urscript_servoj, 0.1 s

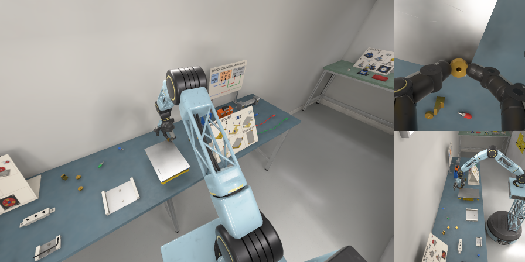R joints -1 51 3 83 -3 45 -18, 835 35 121, 0 0 -100, 92 39 0, 20, tips 0 -23 175, 30 95 176, 0 20 177, -30 95 176. Torso joints 631. Base. Camera 16 169 928, 68 -30 -68, -40 -92 0
servoj([-0.0089, 0.8944, 0.0552, 1.4535, -0.0569, 0.7914, -0.3179])
rq_move(222)
set_thumb([0.000, -0.023, 0.175])
set_index([0.030, 0.095, 0.176])
set_middle([0.000, 0.020, 0.177])
set_ring([-0.030, 0.095, 0.176])
set_torso([0.631])
set_base([0.000, 0.000, 0.0000])

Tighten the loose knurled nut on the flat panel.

servoj([-0.0774, 0.8969, -0.0529, 1.4492, 0.0630, 0.7962, 0.0513])
rq_move(247)
set_thumb([0.000, -0.012, 0.172])
set_middle([0.000, 0.006, 0.172])
set_ring([-0.030, 0.094, 0.176])
